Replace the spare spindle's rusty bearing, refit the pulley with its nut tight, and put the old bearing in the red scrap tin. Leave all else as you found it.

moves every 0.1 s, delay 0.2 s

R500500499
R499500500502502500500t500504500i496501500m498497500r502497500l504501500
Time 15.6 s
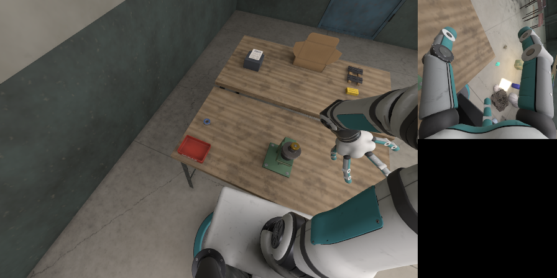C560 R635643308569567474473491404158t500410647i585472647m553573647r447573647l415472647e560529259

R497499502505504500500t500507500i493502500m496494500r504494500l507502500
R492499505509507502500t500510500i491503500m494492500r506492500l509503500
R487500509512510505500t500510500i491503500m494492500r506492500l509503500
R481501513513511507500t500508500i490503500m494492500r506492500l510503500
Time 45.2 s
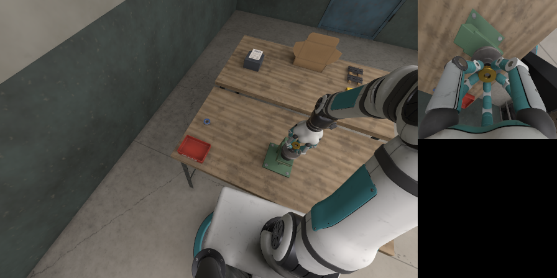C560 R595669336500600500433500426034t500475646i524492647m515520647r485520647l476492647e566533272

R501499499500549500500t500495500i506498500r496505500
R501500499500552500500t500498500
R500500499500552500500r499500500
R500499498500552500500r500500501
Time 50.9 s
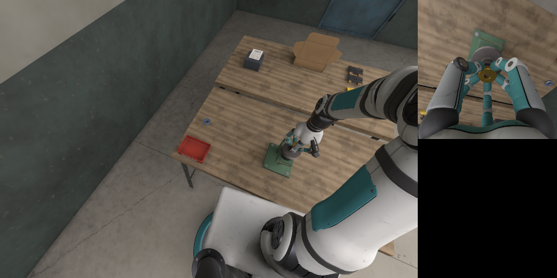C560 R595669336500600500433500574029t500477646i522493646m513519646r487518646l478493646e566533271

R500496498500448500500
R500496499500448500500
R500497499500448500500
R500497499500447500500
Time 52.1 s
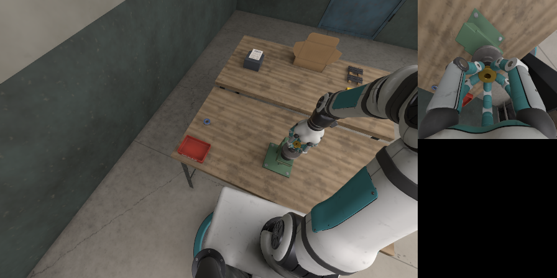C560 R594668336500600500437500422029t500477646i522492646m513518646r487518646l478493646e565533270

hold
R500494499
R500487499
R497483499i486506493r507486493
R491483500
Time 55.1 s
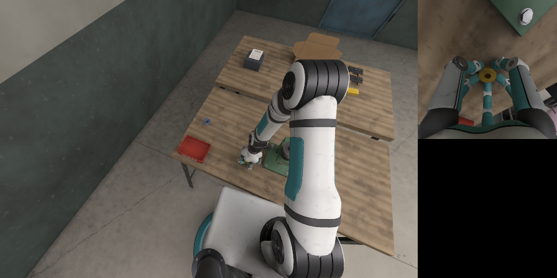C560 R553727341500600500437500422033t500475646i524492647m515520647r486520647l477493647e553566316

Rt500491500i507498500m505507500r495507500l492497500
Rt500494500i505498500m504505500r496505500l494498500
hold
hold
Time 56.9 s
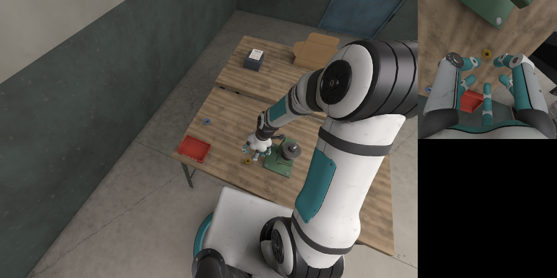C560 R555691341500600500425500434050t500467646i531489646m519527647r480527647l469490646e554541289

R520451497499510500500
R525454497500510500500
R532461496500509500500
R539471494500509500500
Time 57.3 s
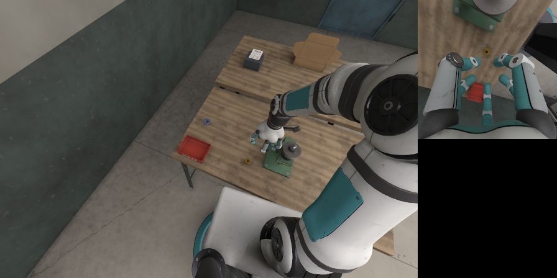C560 R562670340500600500416500445050t500467646i531489646m519527647r480527647l469490646e556532271

R544486493500508500500
R546500494500508500500
R544515494499507500500
R539524494499507499500
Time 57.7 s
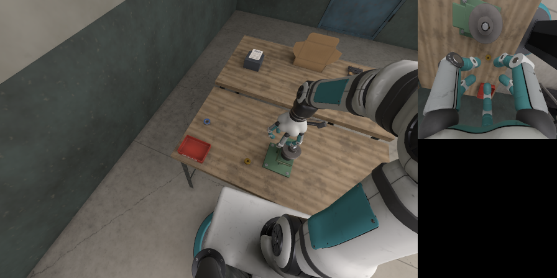C560 R577657338500600501410500457050t500467646i531489646m519527647r480527647l469490646e558530262

R527527496500505499500
R515526497500504499500
R506523498
R502520498t500501500i499501500m499498500r501499500l501500500
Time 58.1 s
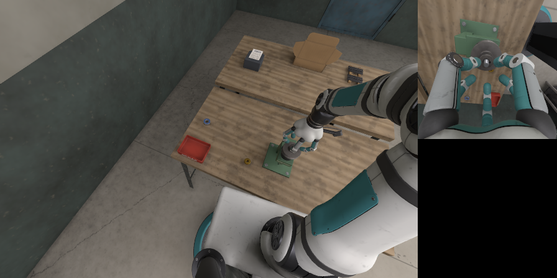C560 R593666336499600500406499466050t500467646i531489646m519527647r480527647l469490646e564532269

R500514499t500504500i496502500m497496500r503496500l505501500
R500508499501500500500t500508500i493503500m495493500r505493500l508503500
R500503499t500510500i490503500m494491500r507491500l510503500
Rt500508500m497496500r505494500
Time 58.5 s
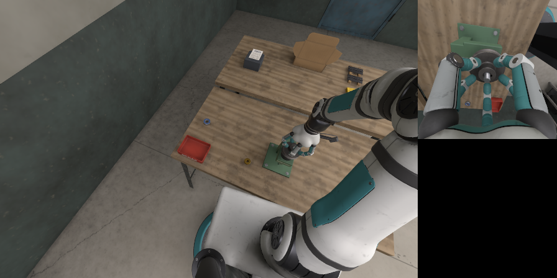C560 R595675336500600500405500468045t500469646i529491646m518524647r482525647l471490647e568535276

Rt500505498i492502497m495493496r505493496l508503497
Rt500509495i486505492m490487491r509487491l515505492
Rt500513492i481506488m487483488r512483487l520506488
R500495499i482506489r512483489
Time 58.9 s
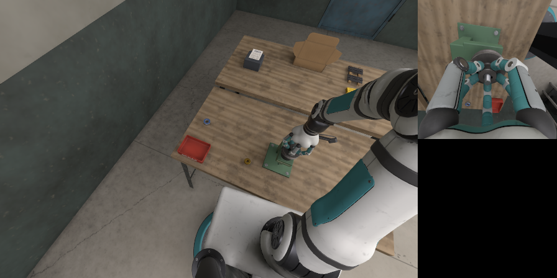C560 R595676336500600500405500468031t500476646i522493646m514519646r486519647l477493647e568535276

R500489498t500512494i483506490m488485490r511484490l518506489
R501478499t500514492i480506488m487483488r513482487l521508487
R501469499t500516491i478507486m486480486r515480485l523509485
R500461499t500517491i476507485m485479485r516479484l525509484
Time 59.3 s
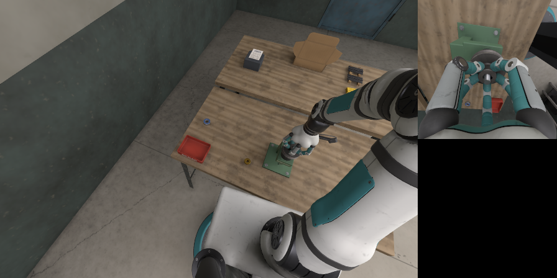C560 R594675336500600500405500468029t500477645i521493645m513518646r486518646l478492646e567535275

R501461499
R503467497
R507475494
R518486485
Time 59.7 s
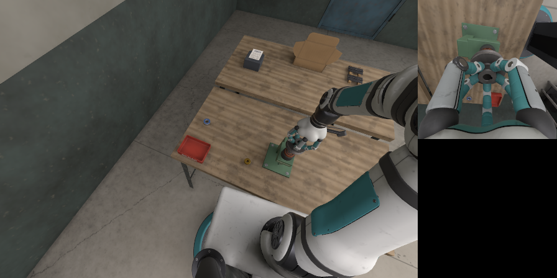C560 R595659336500600500405500468029t500477645i521493645m513518645r486518646l479493646e563530264

R530496477
R538508470
R541517469
R539526470
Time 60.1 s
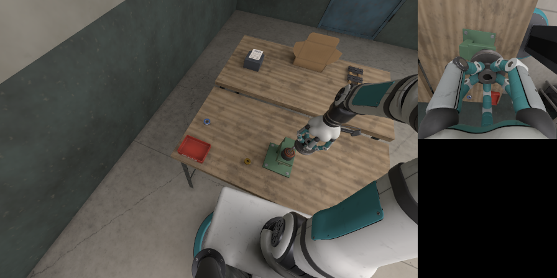C560 R604656329500600500405500468029t500477645i521493645m513518645r486518646l479493646e564530260

R536532472
R532538474
R528541477m486479485r517480484l525510483
R523545481
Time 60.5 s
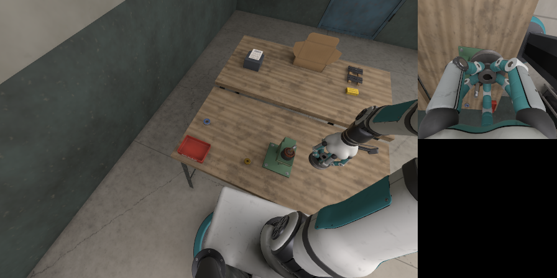C560 R618667318499600500405499468029t500477645i521493645m513518645r486518646l479493646e571532264

R519548484
R515551487
R511552490
R507552494
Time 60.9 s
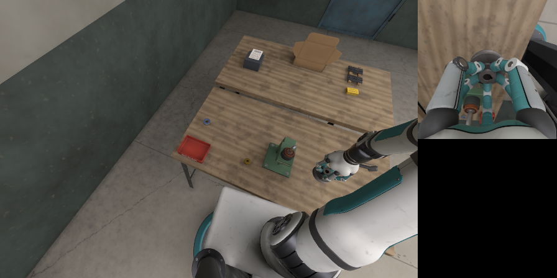C560 R629690310499600500405499468029t500478645i521493645m513517645r487518646l479493646e591543275

R504550496
R502541498
R500529498
R499517499
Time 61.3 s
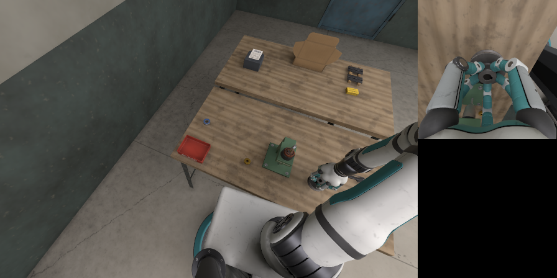C560 R633710307499600500405499468029t500478645i521493645m513517645r487518646l479493646e602554282

R499510499t500513493i482505490m488484490r512484489l519507489
R499503500t500504498i493502497m496494497r504494497l507503497
Rt500499500i501500500m500500499r500501500l499500500
R499498499m500500499
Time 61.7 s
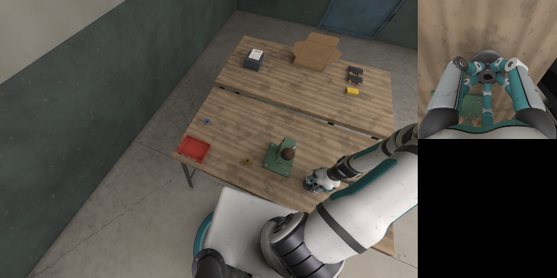C560 R633721307500600500405500468029t500477645i521493645m513518646r487518646l478493646e607562286

R499497499m500500499r500501500
R499493499t500499500i500500499m500500499l500500499
R499489499t500497500i502499500m501502500r498502500l498499500
R499483499t500492500i507498500m505507501r495506500l492497500
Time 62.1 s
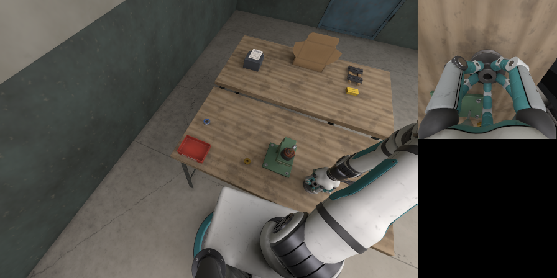C560 R633720307500600500405500468033t500475646i523493646m515519646r486520646l476492646e607561286

R499480499i508497500
R499483500i506498500
R499489500i503499500
R500494499t500500501i501500501r499501500
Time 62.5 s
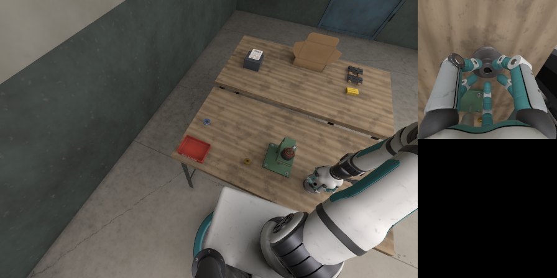C560 R633714307500600500405500468045t500469646i528491646m518524646r482524646l471490646e604556284

Rt500500501m500501500
R500499499
hold
hold
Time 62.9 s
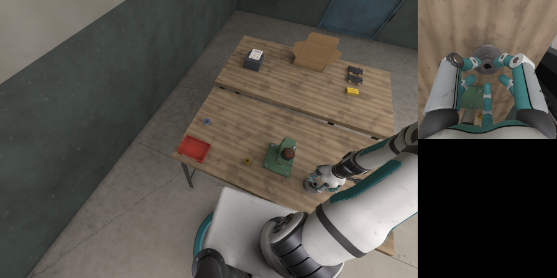C560 R633711307500600500405500468050t500467647i531490647m519527647r481526646l468490646e602554283

hold
Rt500497501i504498501m502502501r498503501l496499502
Rt500483504i517494504m510513504r490514504l480493505
Rt500467505i546485502m522530505r479530505l452484502
Rt500454500i564479491m526536500r472539500l432478487
Rt500460496i556482484m524533496r476533496l447483484
Rt500474495
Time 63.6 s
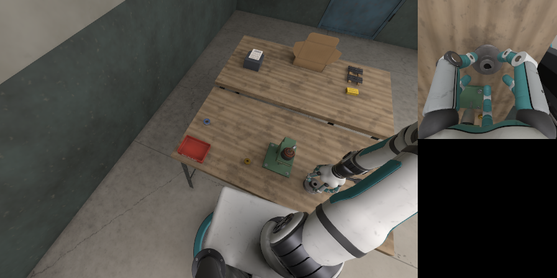C560 R633711307500600500405500468082t500450651i550484651m529539651r471540651l448483652e602554283

Ri515495490l487496491
Ri512496491l489497491
Rt500500499
R499494499t500505500m498498500r501498500l494498495
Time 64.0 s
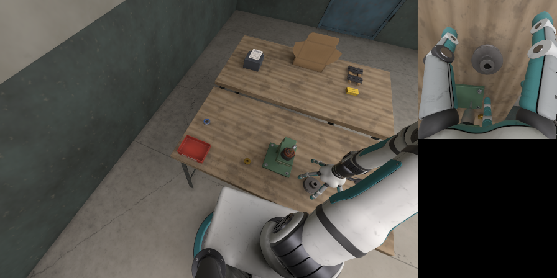C560 R633711307500600500405500468158t500410647i604466636m552571648r448572647l396466636e602554283

R499483500t500508500m496495500r504495500
R499474500t500510500m495493499r505492499
R497469500t500510500m494492499r506492499
R496467501t500509499m494492499r506492499
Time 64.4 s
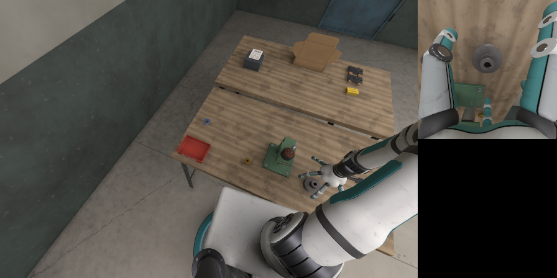C560 R633708307500600500405500468156t500414647i612463630m550569648r449570647l387463629e600552281

R496466503t500507500m494492500r506492500
R494467504t500505500m494492500r506492500
R492468505t500506500m494491500r506491500
R490468506t500507500m493491500r507491500
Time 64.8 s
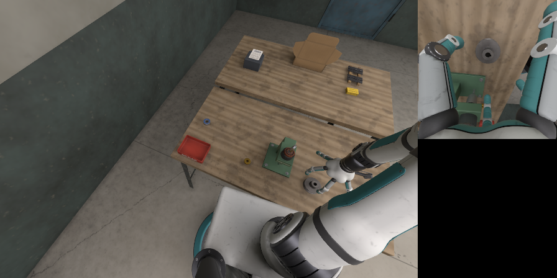C560 R631694308500600500405500468131t500426647i612463630m543559647r457559646l387463629e592544276

R489469507t500508500m493491500r507490500
R487470509t500508500m493491500r507490500
R485472511t500508500m493491500r507490500
R483474512t500508500m493490500r507491500
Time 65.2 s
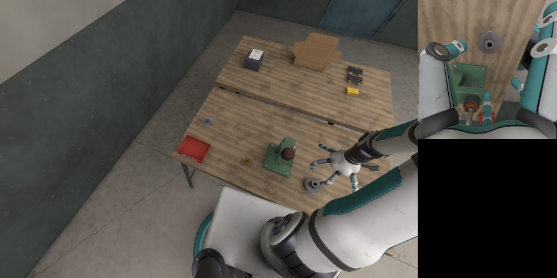C560 R628681311500600500405500468108t500434647i612463630m535549647r465549646l387463629e582537270

R481477513t500508500m493490497r507491497
R479480515t500508500m493490493r507491493
R477482517t500509500m494491490r506491490
R476486518t500510499m495493492r505493492
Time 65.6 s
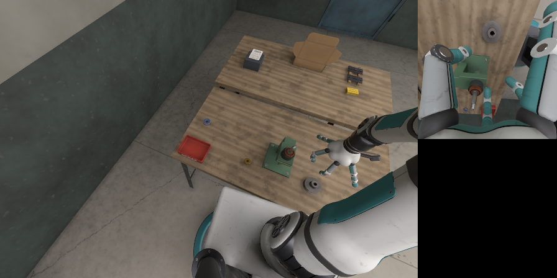C560 R620670317500600500405500468083t500444647i612463630m527537646r473537646l387463629e573533265

R475490518t500511495m498497494r503496494
R475493519t500511491m498497495r502497495
R474497519t500511489
R474502519t500510493m498498498r502498498
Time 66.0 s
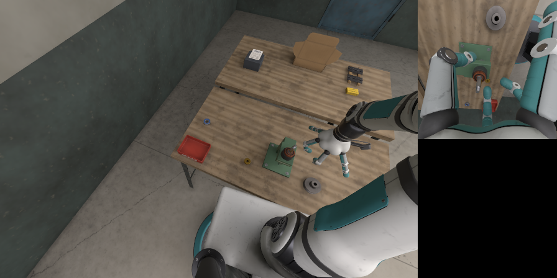C560 R609663326500600500405500468057t500458644i612463630m520527635r480527635l387463629e567531264

R475507518t500512496i497501503m494492495r506492495l503501502
R479514515t500499500i501500499m500499500r500500501l501500500
R485521510t500498498i501500499m501502501r499502501
R492526506t500496499m503504502r497504502l498499498
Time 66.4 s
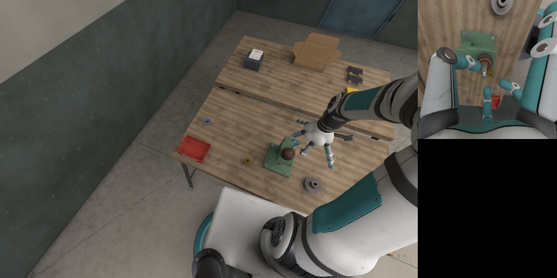C560 R598665334500600500405500468039t500472635i612464630m516522631r484522630l389464631e565532269

R497530502t500500498i502499498
R500531499t500500499l499500500
R501529498
R501524498i501500499
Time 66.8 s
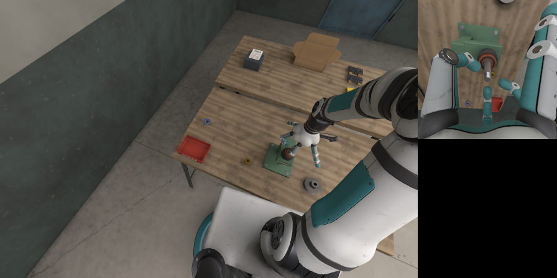C560 R594677336500600500405500468047t500468633i611464631m518525632r482525632l387463629e569536279

R500518498
R500513498
R500510499
R501506499i502499498
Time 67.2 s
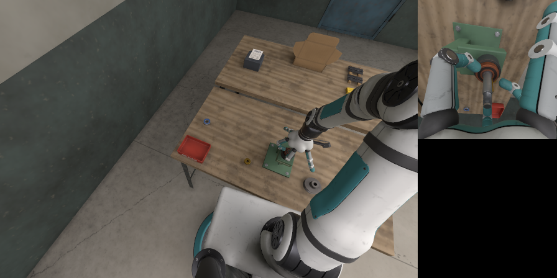C560 R594687336500600500405500468047t500468633i612464630m519526632r482526632l387463629e572540285

hold
R500500499t500501500m499499500r501499500
Rt500504500m497496500r503496500
hold
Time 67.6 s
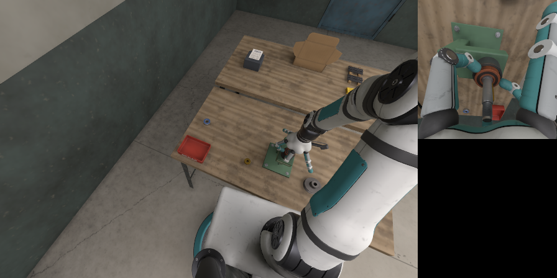C560 R595689336500600500405500468047t500469632i612463630m518526632r482525632l387463629e572541286

Rt500498501m500501501r501499501
Rt500507496i498501502m496494496r504494496l502501501
Rt500516489i495502504m491487490r509487490l504501504
Rt500522484i493502506m487482485r513483485l506502505
Ri494502505l506502505
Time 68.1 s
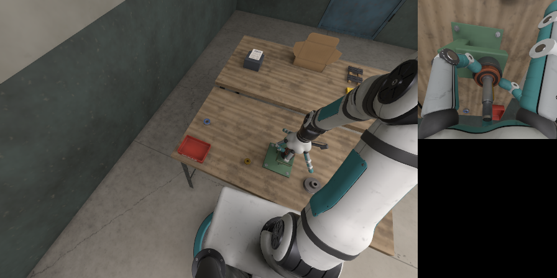C560 R594689336500600500405500468043t500470632i613463629m517524632r483523632l388464630e572541286

Rt500522484i494502505m486481486r513482486l506502505
Ri494502505l506502505
Ri494502504l506502504
R501500499500501500500i494502504l506502504
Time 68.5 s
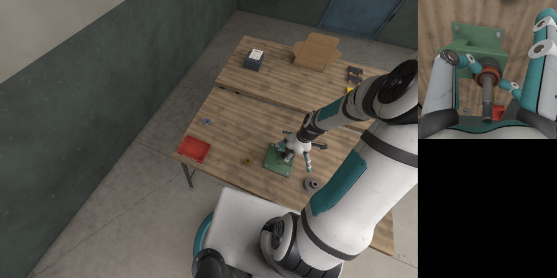C560 R594690336500600500405500468041t500471632i605466636m517523631r484523631l394466635e572541286

R501498499500508500500i495502503l506502504
R501496499500517500500i494502504l507502504
R501496499500530500500
R500495499500542500500
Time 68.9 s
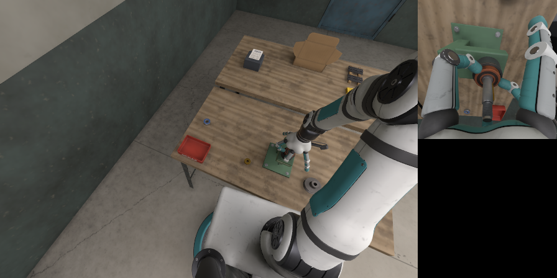C560 R594689336500600500404500472041t500471632i598468641m517523632r484522632l401468640e572541286

R500495499500549500500l503501502
R501495498500552500500l503501502
R501495498501554500500
R500496498501554500500l501500500
